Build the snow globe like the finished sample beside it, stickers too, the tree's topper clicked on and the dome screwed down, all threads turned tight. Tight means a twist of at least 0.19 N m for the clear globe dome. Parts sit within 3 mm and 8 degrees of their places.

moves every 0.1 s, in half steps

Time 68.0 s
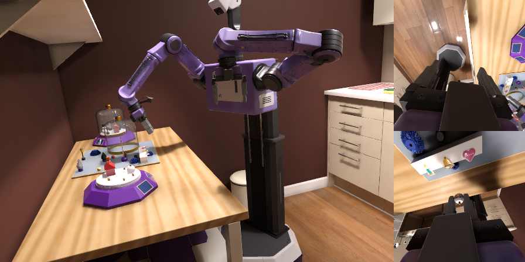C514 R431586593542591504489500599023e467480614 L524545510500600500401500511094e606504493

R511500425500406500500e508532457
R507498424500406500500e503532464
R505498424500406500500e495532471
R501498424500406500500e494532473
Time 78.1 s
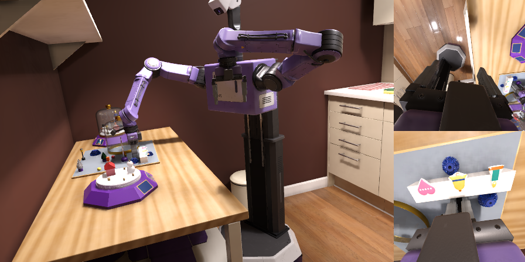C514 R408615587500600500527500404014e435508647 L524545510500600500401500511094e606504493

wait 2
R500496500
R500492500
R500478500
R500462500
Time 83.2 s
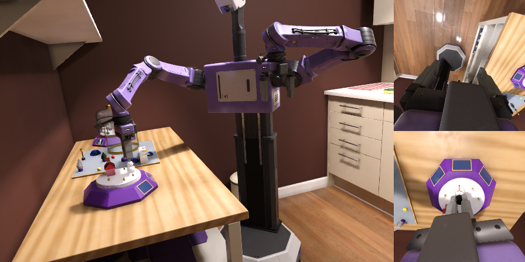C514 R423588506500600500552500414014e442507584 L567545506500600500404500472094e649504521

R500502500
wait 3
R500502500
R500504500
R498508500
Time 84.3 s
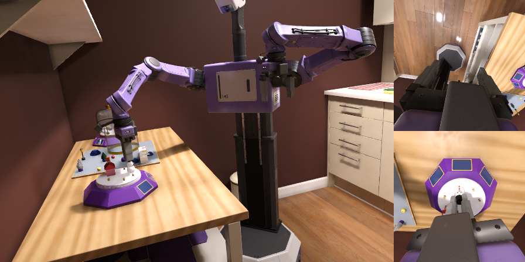C514 R422590506500600500552500414014e442508583 L567545506500600500404500472094e649504521

R500508500
R500506500
R500504500
hold
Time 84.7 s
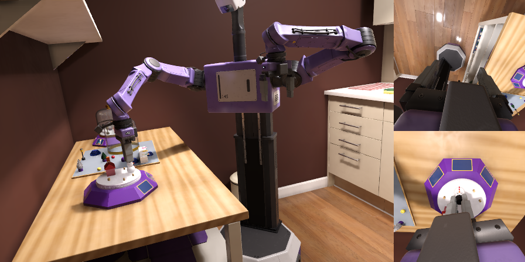C514 R422591506500600500552500414014e442509583 L567545506500600500404500472094e649504521

hold
hold
R500502500500502500510
hold
hold
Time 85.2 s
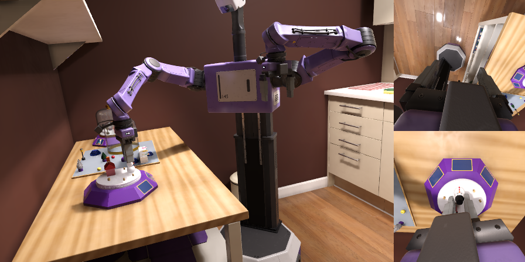C514 R422591506500600500551500414024e442509583 L567545506500600500404500472094e649504521

R500498500500500500500
hold
hold
R500500500
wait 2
R500498502
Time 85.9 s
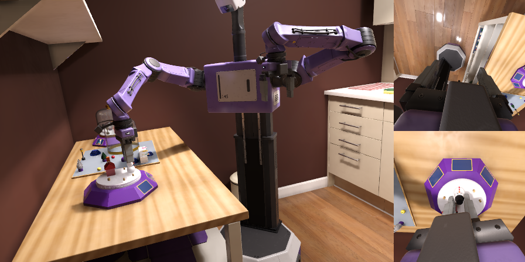C514 R422591506500600500551500414024e442509583 L567545506500600500404500472094e649504521

R500494502
R498482504
R495470510
R484460525
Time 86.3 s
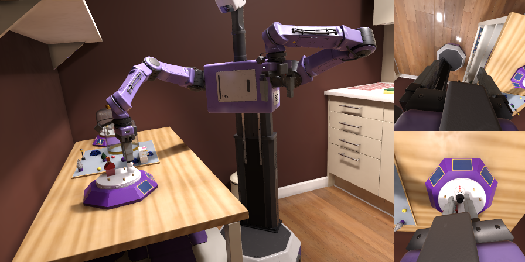C514 R422589506500600500551500414024e442507584 L567545506500600500404500472094e649504521

R470456543500500500521
R452462568
R440476589e456474582
R428492606e451484594
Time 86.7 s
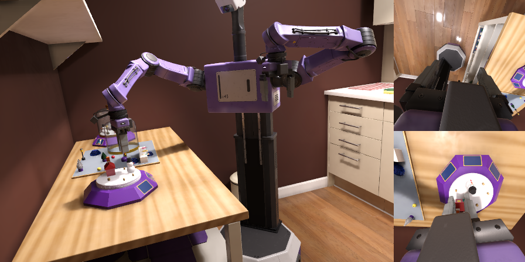C514 R416583516500600500551500414032e437502593 L567545506500600500404500472094e649504521

R423504614e453492598
R419512617e457500599
R419516619e461508599
R419518621502500500500
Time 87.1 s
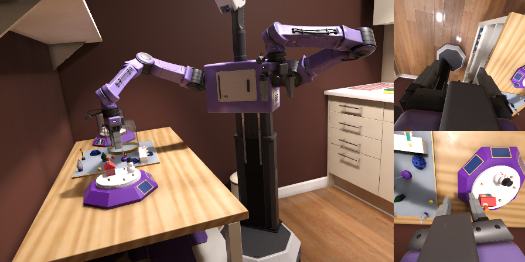C514 R403584534500600499551499414045e430502609 L567545506500600500404500472094e649504521

R419518621
R419518619
R419518619
R419518619
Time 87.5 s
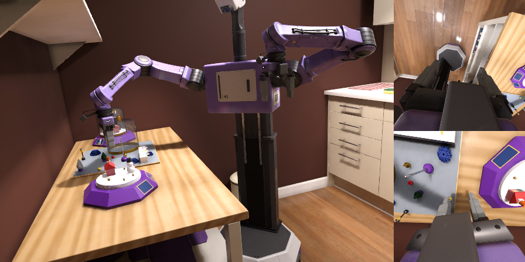C514 R389587554500600500551500414045e426505625 L567545506500600500404500472094e649504521

R419520619
R419522617e491542578
R421524613
R430530602
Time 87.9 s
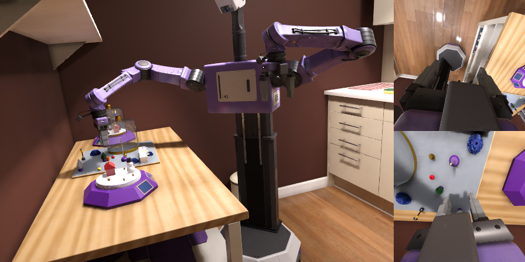C514 R378589570500600500551500414045e424511638 L567545506500600500404500472094e649504521

R442532587
R458530564
R472528542
R484520523
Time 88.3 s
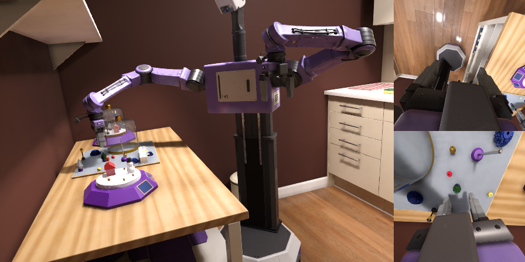C514 R368595585500600500551500414045e423516643 L567545506500600500404500472094e649504521

R493514509
hold
hold
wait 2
R502502500
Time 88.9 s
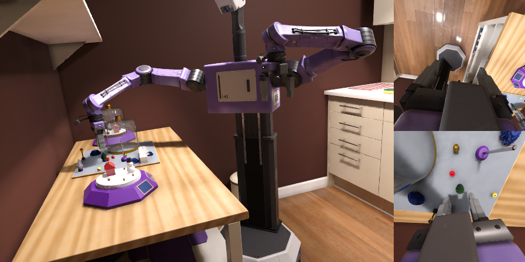C514 R367597586500600500551500414045e423516643 L567545506500600500404500472094e649504521

R502508500
R502522500
R504540498
R504560498
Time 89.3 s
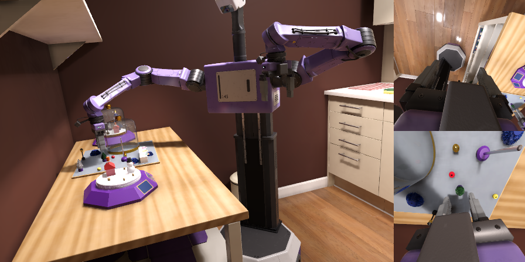C514 R368599586500600500551500414045e423517642 L567545506500600500404500472094e649504521

R504574498
R502574500
R502562500
R500542500
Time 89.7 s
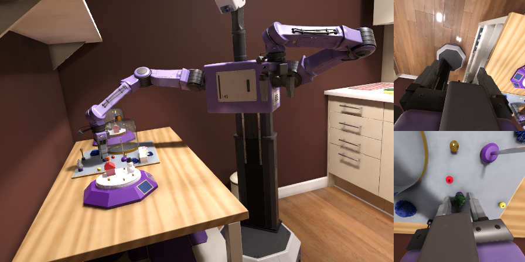C514 R368610586500600500551500414045e422519638 L567545506500600500404500472094e649504521

R500524500
hold
hold
hold
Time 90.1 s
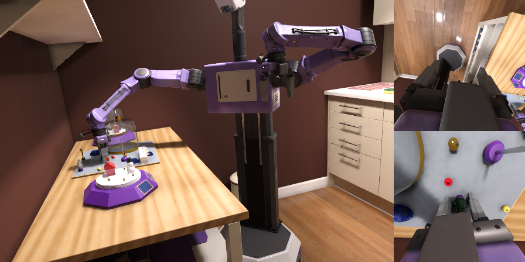C514 R368614586500600500551500414045e422520637 L567545506500600500404500472094e649504521

R500500500500500500460
R500500500500500500460
R500500500500500500460
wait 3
R500496500
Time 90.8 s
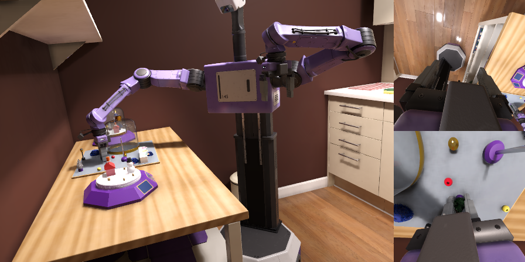C514 R368614586500600500551500414026e422520637 L567545506500600500404500472094e649504521

R502492500
R504482496500502500500
R507472491500506500500
R516458473500516500500
